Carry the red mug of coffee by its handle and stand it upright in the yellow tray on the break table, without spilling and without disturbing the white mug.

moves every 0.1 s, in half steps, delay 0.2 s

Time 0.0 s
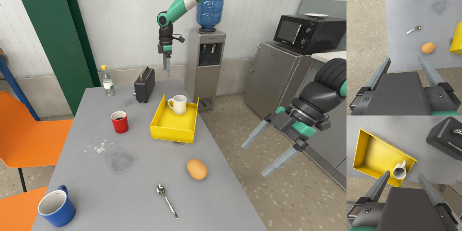C538 R490591469500600500478500597080e531487454 L551590323453588489478500598080e635513342

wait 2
R498502504500502502500
R495506510501506506500
R490510519499510510500e525524506
R486512527499514516500e535536507
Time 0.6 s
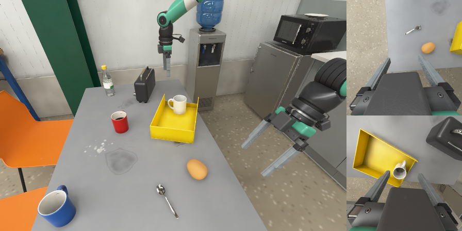C538 R490591469499600500478500598080e531487455 L551590323453588489478500598080e635513342

R483512536500516520500e547546508
R484510544500520526500e555550507
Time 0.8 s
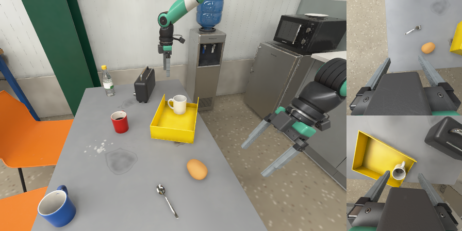C538 R489592471496600500481499598080e534490455 L551590323453588489478500598080e635513342

R484506550501522530500e565556504
R489500555501524532500
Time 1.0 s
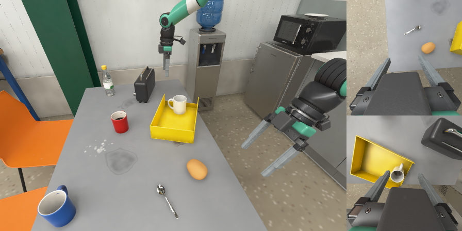C538 R488593474490600500487499599080e538494456 L551590323453588489478500598080e635513342

R495492557501526534500
R503482558503528536500
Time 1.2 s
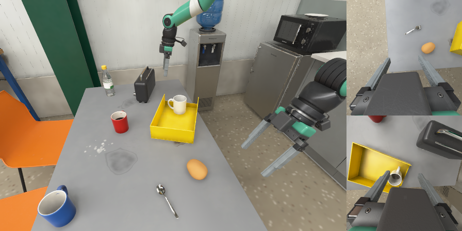C538 R486593478481598501494498600080e544499456 L551590323453588489478500598080e635513342

R511472557503528538500
R517460557506528540500
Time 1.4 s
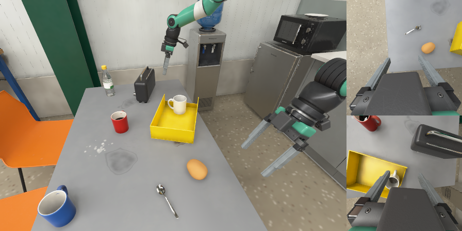C538 R486593483471596503502497600080e551503456 L551590323453588489478500598080e635513342

R523450552505526538500
R528442548507524537500
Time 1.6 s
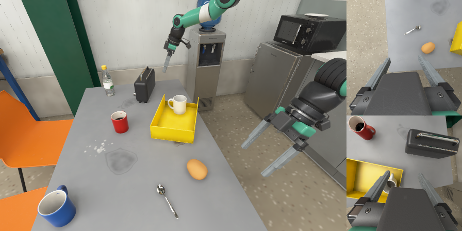C538 R487590488461592507511497599080e559508454 L551590323453588489478500598080e635513342

R532438539507522534500
R533434533509520531500
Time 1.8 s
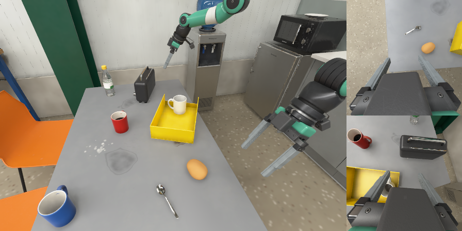C538 R489586493452587512519497598080e567512451 L551590323453588489478500598080e635513342

R533436527508518527500
R532440521506516526500
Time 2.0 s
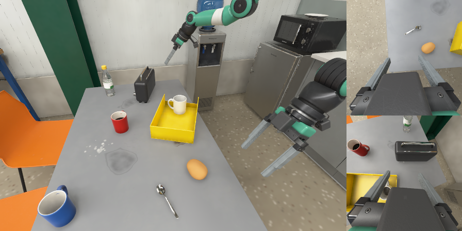C538 R492580496444581517526497597080e573514447 L551590323453588489478500598080e635513342

R527448516506512520500
R521458510505510516500
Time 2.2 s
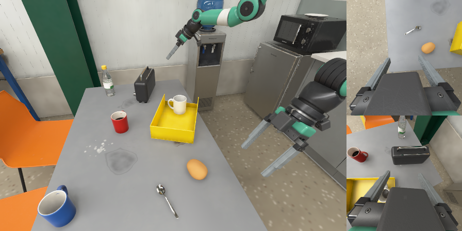C538 R495575498439576522531497595080e578516444 L551590323453588489478500598080e635513342

R513472507
R506486503503504506500
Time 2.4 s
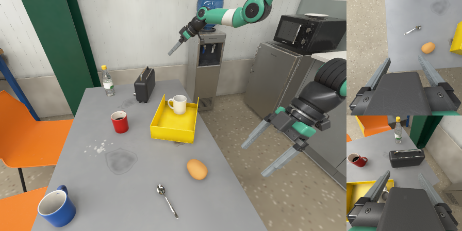C538 R498570499436572526535498594080e581516441 L551590323453588489478500598080e635513342

hold
hold
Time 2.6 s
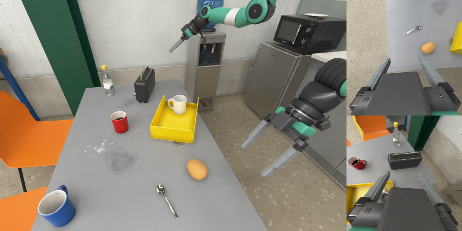C538 R499568500434570528536498593080e582516440 L551590323453588489478500598080e635513342

hold
R500500498500500500460 L490484499498500504500
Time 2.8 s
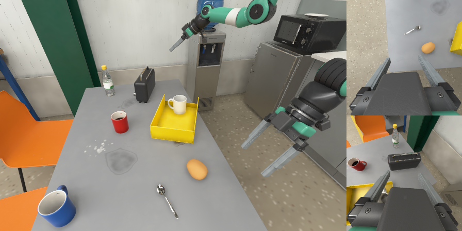C538 R499567500434569528537497593080e582516440 L551590323453588489478500598080e635513342

R500500498500500500460 L478464496497500510500
R500500500500500500460 L461434491496500518500
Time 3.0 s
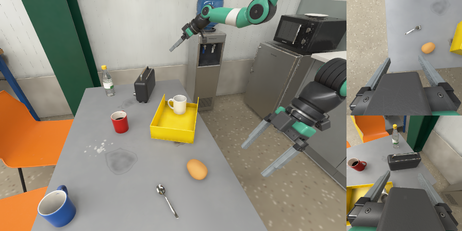C538 R499567500434569528537497593076e582516440 L551590323453588489478500598080e635513342

R500500500500500500465 L451412488494500525500
L445392487495500529500
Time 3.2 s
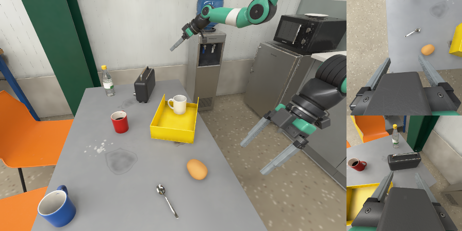C538 R499567500434569528537497593047e583516440 L548585323449585488478500598080e636512342

L447384487493500531500
L455392488495500529500
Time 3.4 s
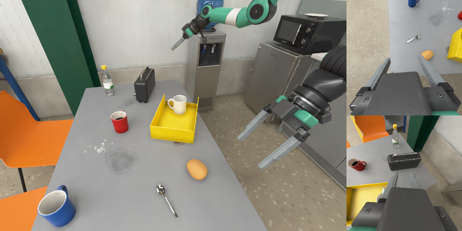C538 R499567500434569528537497593027e583516440 L543576322442581487478500598080e637512343

L463406491494500525500
L473428494496500518500
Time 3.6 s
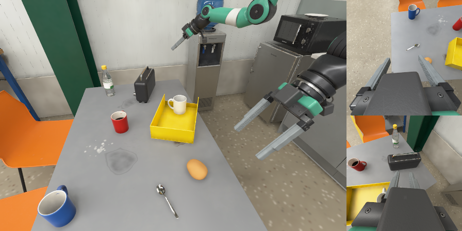C538 R499567500434569528537497593027e583516440 L539566321435575485478500598080e638512343

L484448497497500512500
L492472499
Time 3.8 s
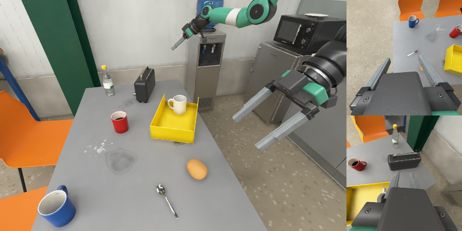C538 R499567500434569528537497593027e583516440 L537559320431571484478500598080e638511343

L496488498498500504500
hold
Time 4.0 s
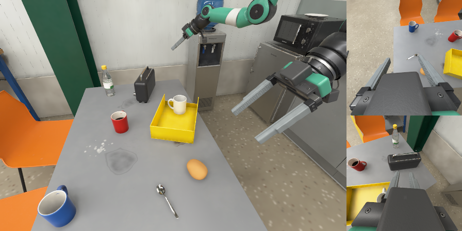C538 R499567500434569528537497593027e583516440 L536556320429569484478500598080e639511343

L500500500
hold
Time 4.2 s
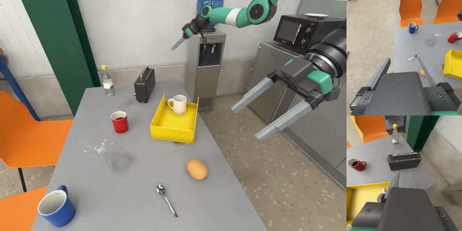C538 R499567500434569528537497593027e583516440 L535555320429568484478500598080e639511343

B500500501
B501498507
B502495520
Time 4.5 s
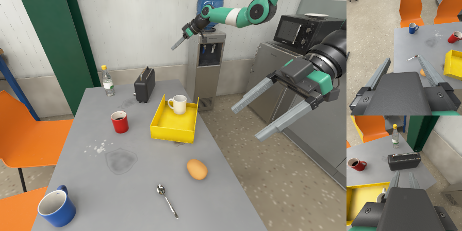C538 R499567500434569528537497593027e583516440 L535555320429568484478500598080e639511343

B504492536
B505489550
